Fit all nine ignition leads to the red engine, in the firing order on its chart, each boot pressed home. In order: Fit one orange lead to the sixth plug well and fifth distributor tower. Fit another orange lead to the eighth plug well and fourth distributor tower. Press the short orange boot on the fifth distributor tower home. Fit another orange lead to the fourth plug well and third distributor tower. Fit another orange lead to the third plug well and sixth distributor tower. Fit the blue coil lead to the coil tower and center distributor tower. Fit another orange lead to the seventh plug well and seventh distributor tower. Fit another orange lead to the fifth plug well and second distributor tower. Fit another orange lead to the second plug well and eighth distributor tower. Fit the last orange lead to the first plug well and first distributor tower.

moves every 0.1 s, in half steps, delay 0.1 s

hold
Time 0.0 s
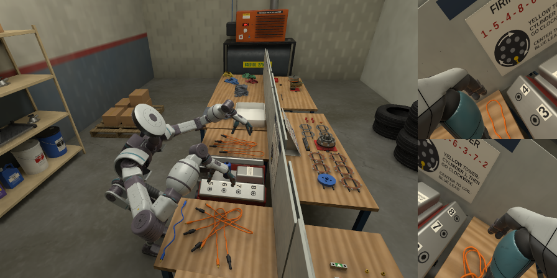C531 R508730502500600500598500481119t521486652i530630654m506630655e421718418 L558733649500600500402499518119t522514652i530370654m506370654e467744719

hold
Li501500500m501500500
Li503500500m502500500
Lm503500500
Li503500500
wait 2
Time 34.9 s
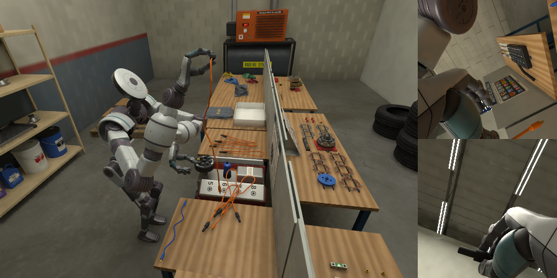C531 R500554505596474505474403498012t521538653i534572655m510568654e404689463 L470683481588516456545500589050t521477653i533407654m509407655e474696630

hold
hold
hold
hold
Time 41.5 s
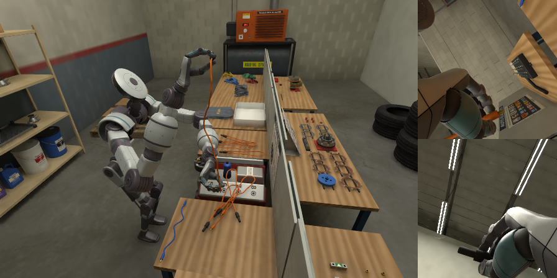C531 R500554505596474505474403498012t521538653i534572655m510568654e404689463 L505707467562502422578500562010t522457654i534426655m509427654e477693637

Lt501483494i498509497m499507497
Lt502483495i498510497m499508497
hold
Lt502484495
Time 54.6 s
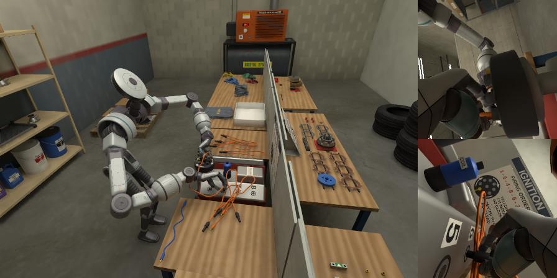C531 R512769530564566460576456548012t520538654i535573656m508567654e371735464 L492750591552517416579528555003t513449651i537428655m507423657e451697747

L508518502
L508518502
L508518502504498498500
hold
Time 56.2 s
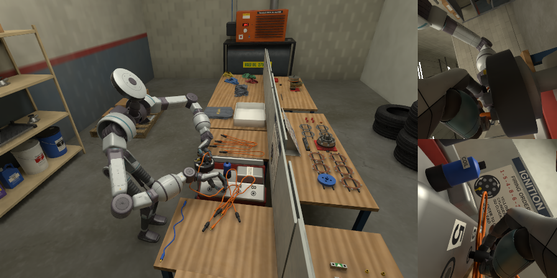C531 R513773532564566460576456548010t520539654i534573656m510566654e372738467 L491750591553517417579525556003t513449651i537428656m507423657e451697747

hold
hold
hold
R504512504 L504512500
R504506500 L502506498
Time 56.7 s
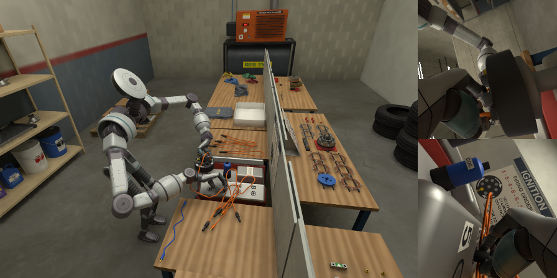C531 R513773532564566460576455548010t520539654i534572656m510566654e372738467 L491750591553517417579524556003t513449651i537428656m507423657e451697747

R504502496 L500500498
R502496494 L500496498
L500496498
Lt513455475i491528487m499531482
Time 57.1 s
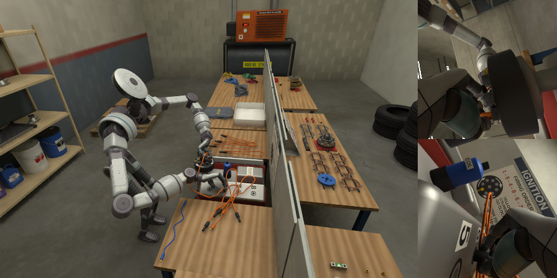C531 R513773532563567461576456548011t522538654i534572656m510566654e371737466 L491750591554518417579524556003t515450651i538428656m508424657e451697747

hold
hold
R502500498i495475490 L500500498t513456476m499530484
R502500500t503533487i497484493m498490493 L500500500t511468485i497522491m499523488
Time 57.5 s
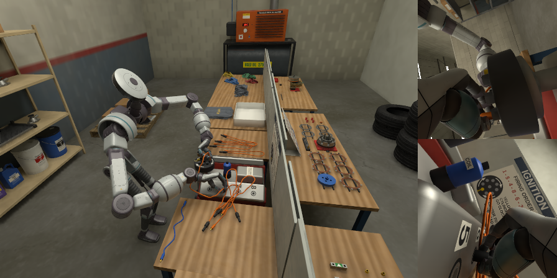C531 R513773532563567461576456548011t522538654i534572656m510566654e371737466 L491750591554518417579523556004t515450651i532427656m508424657e451696747

R492492506t501511496i499501498m500506498 L492496512t508492497i500506496m500508494
R480480513t500494499i500511499m499517500 L483488523t507511502i501496499m501498497
R471468519t499491499i499512499m499518500 L477482533t506513502i500494499m502496498
R467456521t499490500i499511499m498515501e496480488 L473476541t505512501i500494500m502496498
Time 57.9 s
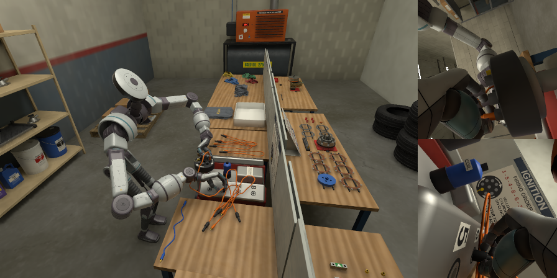C531 R510769533563567461576456548025t522535653i534581655m510580654e370736465 L490748594554517417579523556015t521458653i533424654m508423654e448695751

R474446509500502502500t500494500i500505500m499506501e501468482 L479460535t501507501m501497500
R486432498500502506500t500499500i500501500m500501500 L487444522t500501500i500499500m500499500
R508418500501506516500i500499500 L494426512
R525410517503510528500m500499500 L494416506i500501500e487446520
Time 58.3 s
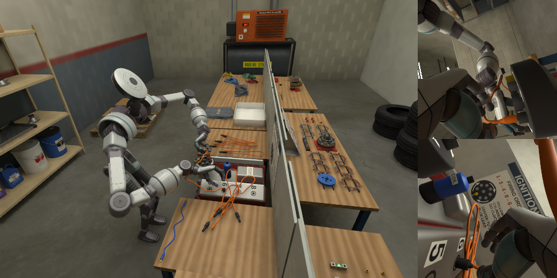C531 R507756534559570460579460546036t521530653i534586655m509586654e373728462 L486736600554517417579523556024t522464653i533420655m509420654e442688757

R537410529503510534500i500499500 L498420506e492452512
R539420535503510536500 L500440504
R541436533505512536500 L500466502
R539452531505512534500e610466548
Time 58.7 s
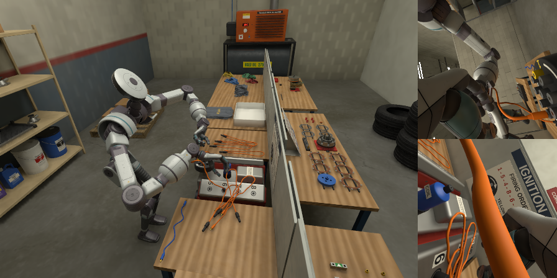C531 R514740541537583457590480539035t521531653i534585655m509586655e397721468 L485723601554517417579523556023t522464653i533421655m509420654e441680760

R539462529503512534500e602464549
R539464529503512534500
R539464529503512534500
R537466529503512534500
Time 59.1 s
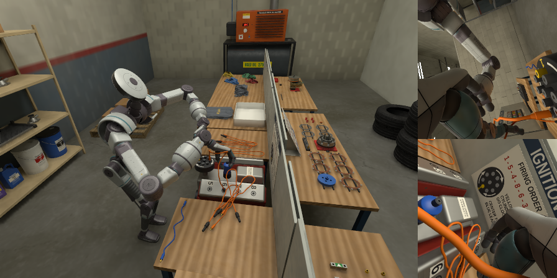C531 R521732546511590457595503531035t521531653i534585655m509586655e417714480 L485723600554517417579523556023t522464653i533421655m509420654e441680760

R537464527503512534500
R537466527503510532500
R531472523503508528500
R523480519503508522500
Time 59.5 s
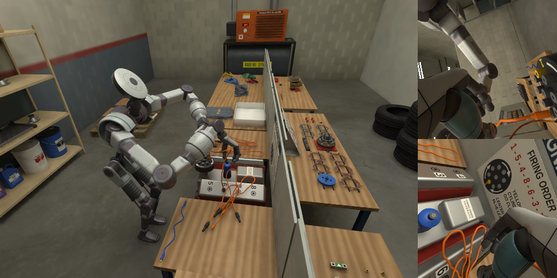C531 R527726552487590459594525524035t521531653i534585655m509586655e433706493 L485723601554517417579523556023t522464653i533421655m509420654e441680760

R514488510
hold
hold
L500500498
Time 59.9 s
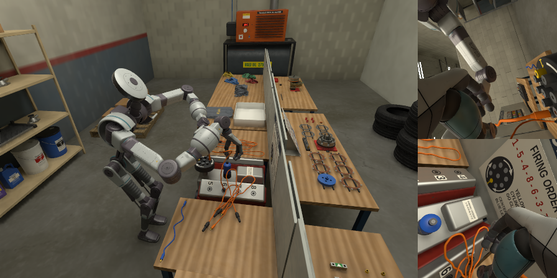C531 R529724554481590460593529522035t521531653i534585655m509586655e436704497 L485723600554517417579523556023t522464653i533421655m509420654e441680760

hold
R500502500
hold
R500502500 L502500502
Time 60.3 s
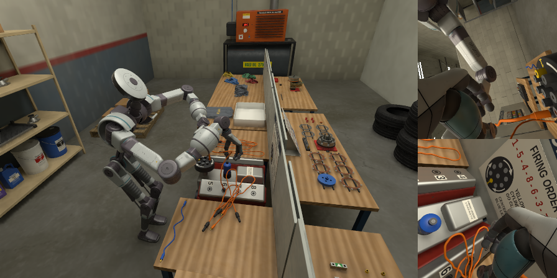C531 R528724554482590460593529523035t521531653i534585655m509586655e436705496 L485723600554517417579523556023t522464653i533421655m509420654e441680760

hold
R500502500500500502500 L500500500
hold
R500500500
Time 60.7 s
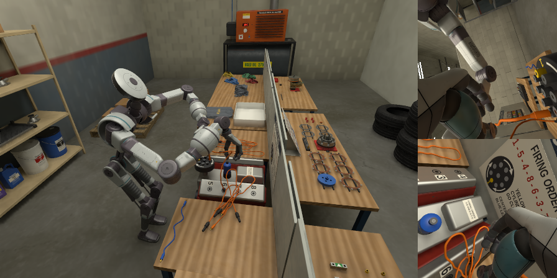C531 R528724553481590460593530522035t521531653i534585655m509586655e436704497 L486723601554517417579523556023t522464653i533421655m509420654e441680760

R500484500 L500486500500498500500
R498456500 L500458498500492500500
R498428502e514458502 L500430498500484500500
R498408502e516442503 L498412498500480500500
